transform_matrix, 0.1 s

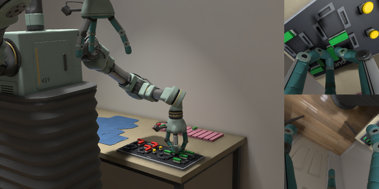R 379 -69 507, 0 0 -100, 0 100 0, 142, tips 0 -82 147, 71 41 147, -71 41 147. L 343 416 33, 1 0 -100, -100 8 -1, 5, tips 0 14 144, 5 -7 141, -4 -7 142. Base. Camera 1074 -831 590, -57 79 -21, 81 58 -3
right matrix: -1.000 0.000 0.000 0.379 0.000 1.000 0.001 -0.069 0.000 0.001 -1.000 0.507; gripper: 0.142; thumb: 0.000 -0.082 0.147; index: 0.071 0.041 0.147; middle: -0.071 0.041 0.147
left matrix: -0.081 -0.997 0.006 0.343 -0.997 0.081 0.004 0.416 -0.005 -0.006 -1.000 0.033; gripper: 0.005; thumb: 0.000 0.014 0.144; index: 0.005 -0.007 0.141; middle: -0.004 -0.007 0.142
base: 0.000 0.000 0.000

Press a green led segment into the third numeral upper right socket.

right matrix: -1.000 0.000 -0.003 0.383 0.000 1.000 -0.001 -0.066 0.003 -0.001 -1.000 0.506
left matrix: -0.081 -0.997 -0.004 0.343 -0.997 0.081 -0.003 0.415 0.004 0.004 -1.000 0.030; gripper: 0.041; thumb: 0.000 -0.021 0.118; index: -0.027 0.015 0.106; middle: 0.029 0.017 0.103
